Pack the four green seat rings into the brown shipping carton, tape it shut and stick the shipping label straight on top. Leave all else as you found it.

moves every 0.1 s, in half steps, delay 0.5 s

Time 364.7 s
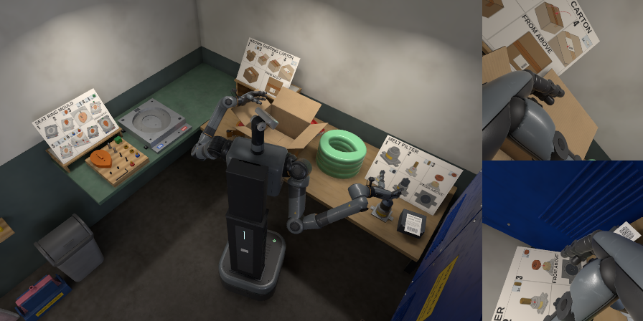C549 R685857517563511577571532437096t517487622i529606624m506607625r482607621e565894482 L527838668595502468469480407096t517513622i529394624m506393625r482393621e431887604

hold
R500496500 L500496500
R500488500e500488500 L500488500e500488500
R500474500e498474502 L500474500e500474498
R500462500e498462502 L500462500e500462498
R500454500e502456498 L498454500e500456502
R500446500e507454495 L500446500e497452506
R500450500e504456496 L500450500e500454504
R500458500e500458500 L500458500e500458500
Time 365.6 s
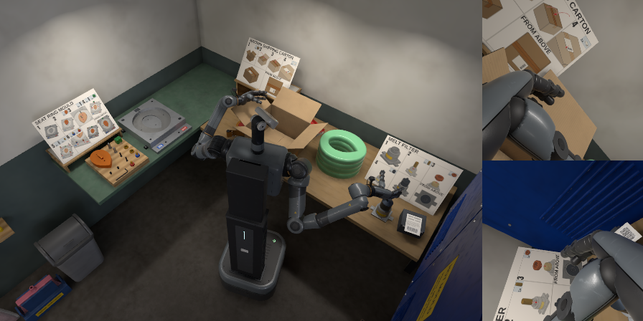C549 R685856517563511577571532437096t517487622i529606624m506607625r482607621e565893482 L527837668595502468469480407096t517513622i529394624m506393625r482393621e431886604

R500460500e498458500 L500460500e500458500
R500458500e500458500 L500458500e500458500
R500458500e500458500 L500458500e500458500
R500458500e500458500 L500458500e500458500
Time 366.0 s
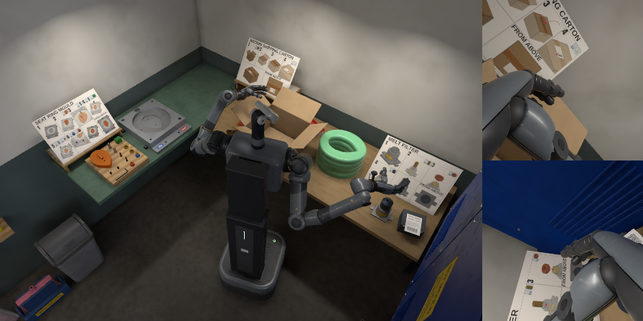C549 R685846517563511577571532437096t517487622i529606624m506607625r482607621e566884482 L527827668595502468469480407096t517513622i529394624m506393625r482393621e431877604

R500458500e500458500 L500460500e500458500
R500458500e500460500 L500458500e500460500
R500460500e498460502 L500460500e500460500
R500460500e498458502 L500458500e500460498
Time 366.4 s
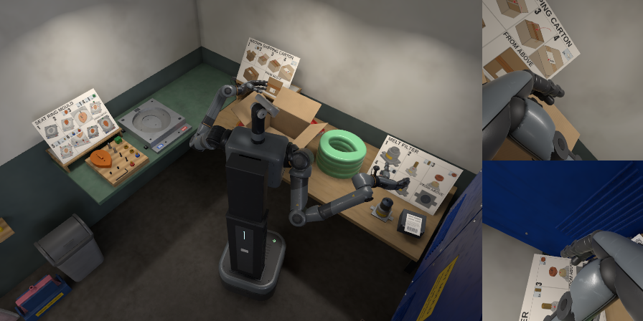C549 R685835517563511577571532437096t517487622i529606624m506607625r482607621e566875482 L527817668595502468469480407096t517513622i529394624m506393625r482393621e431868605

R500458500e498458500 L500458500e500458500
R500460500e498460500 L500460500e500460498
R500470500e493462505 L500470500e501464494
R500482500e491474505 L500482500e501476492
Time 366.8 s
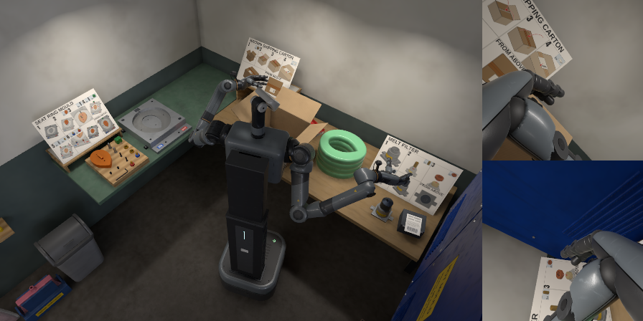C549 R685827517563511577571532437096t517487622i529606624m506607625r482607621e566866481 L527809668595502468469480407096t517513622i529394624m506393625r482393621e431858605

hold
L500500500
R500500500
hold
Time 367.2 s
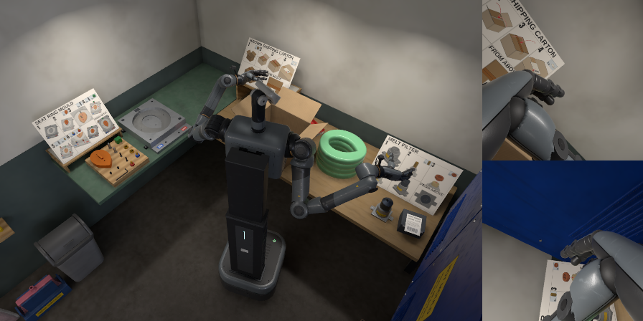C549 R685817517563511577571532437096t517487622i529606624m506607625r482607621e566857482 L527799668595502468469480407096t517513622i529394624m506393625r482393621e431849605

hold
B497500502
B486500509
B471500519
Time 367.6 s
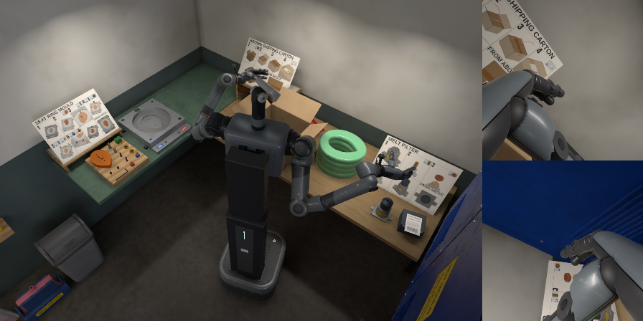C549 R685816517563511577571532437096t517487622i529606624m506607625r482607621e565853482 L527798668595502468469480407096t517513622i529394624m506393625r482393621e431846603

B458499528
L490492483 B452499532
B454499530
R500500500 B464499522
B480500512
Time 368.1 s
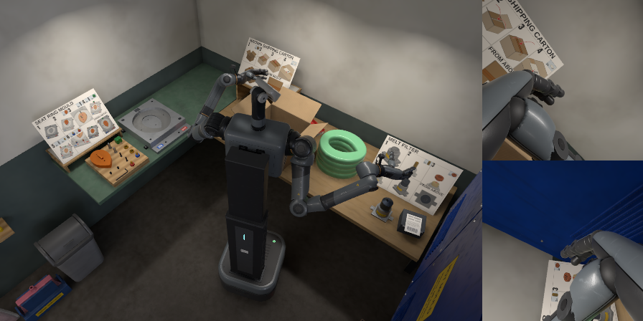C549 R685816517563511577571532437096t517487622i529606624m506607625r482607621e564853480 L527798668595502468469480407096t517513622i529394624m506393625r482393621e430846601

R508504517 L510508519 B495500496
B501500477
L505504511 B501500458
R499500492 B500500446
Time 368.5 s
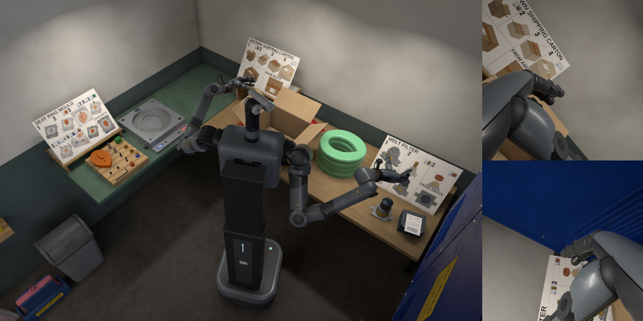C549 R680816513557510582576532443096t517487622i529606624m506607625r482607621e563853467 L509797650597502476477480405096t517513622i529394623m506393625r482393621e418846575

L502492486 B500500444
B500500453
B500500470
R499498510
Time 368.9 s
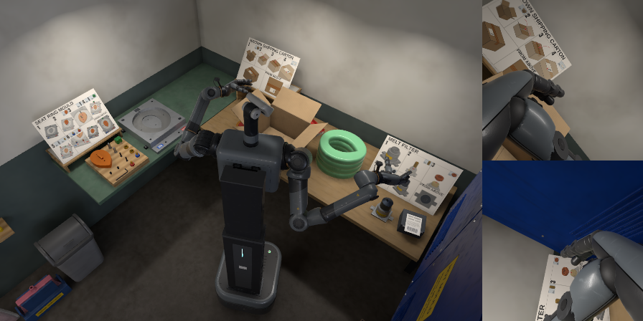C549 R678816509556511582576532444096t517487622i529606624m506607625r482607621e562853462 L507798645597502477478480405096t517513622i529394623m506393625r482393621e417846570

R499496512 L493504507
hold
hold
R501502494
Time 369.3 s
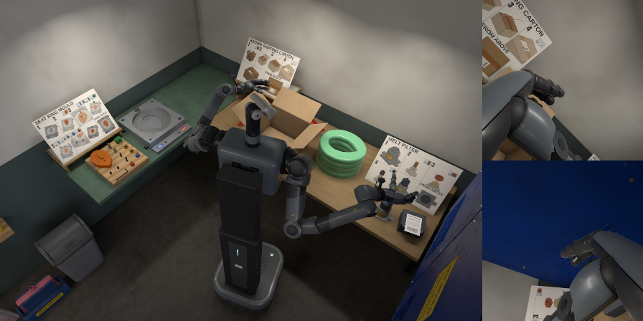C549 R677816482567510574568532434096t517487622i529606623m506607625r482607621e554853453 L527797641593502463464480409096t517513622i529394623m506393625r482393621e429846583

hold
L502500502
hold
hold
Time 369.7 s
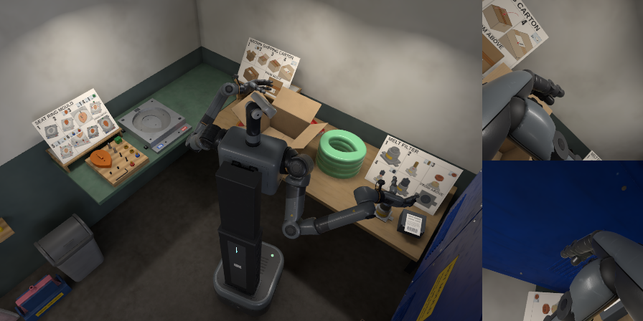C549 R677816478569511571566532432096t517487622i529606623m506607625r482607621e554853453 L531798642592502460461480410096t517513622i529394623m506393625r482393621e430846584

hold
hold
L500496498496500498500
L500486498491502491500
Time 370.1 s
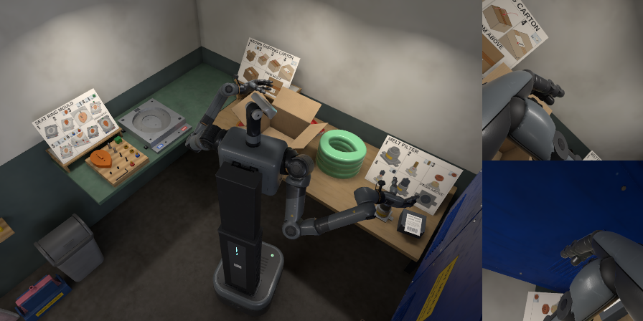C549 R677816478569511572566532432096t517487622i529606623m506607625r482607621e553853453 L531797641592502461462480410096t517513622i529394623m506393625r482393621e430846584

L500474496484502484500e500500500
L499462494474504477500e496498502
L495450493467506470500e498500500
L490440497458508463500e502502498
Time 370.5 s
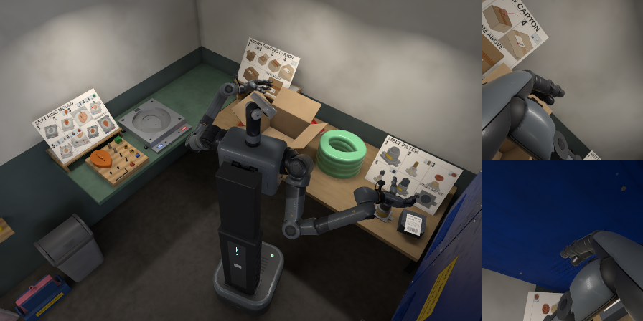C549 R677816478569511572566532432096t517487622i529606623m506607625r482607621e553853453 L531797641592502461462480410096t517513622i529394623m506393625r482393621e430846584

L484434502447510456500e500502498
L475434511437512453500e500504496
L465434522429514450500e500502496
L458438533422518445500e498502496
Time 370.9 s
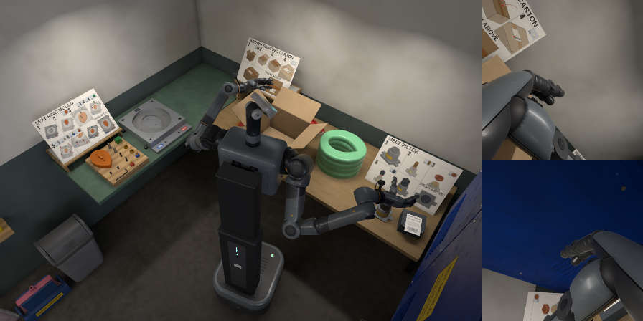C549 R677816478569511572566532432096t517487622i529606623m506607625r482607621e553853453 L531792640590487459457474413096t517513622i529394623m506393625r482393621e430846585

L450450549414522444500e496502496
L442466564408524443500e493500495
L437484579402524443500e487498492
L434506589398524444500e483496490
